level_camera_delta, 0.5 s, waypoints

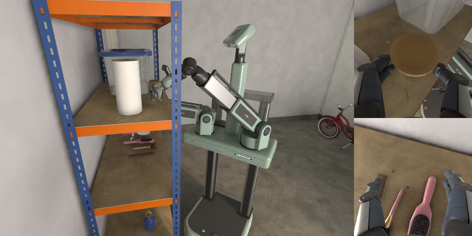R -352 626 1209, -49 82 -29, -52 0 86, 126, tips 0 -75 146, 12 74 147, -12 74 146. L -101 249 974, -63 58 51, 63 0 78, 64, tips 0 43 145, 12 -39 147, -12 -39 147. Camera 733, 0 38 92, 100 0 0

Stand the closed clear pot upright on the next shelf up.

R500500500t500500500i500500500m500500500 L500507500500500500485t500485498i500511498m500512498
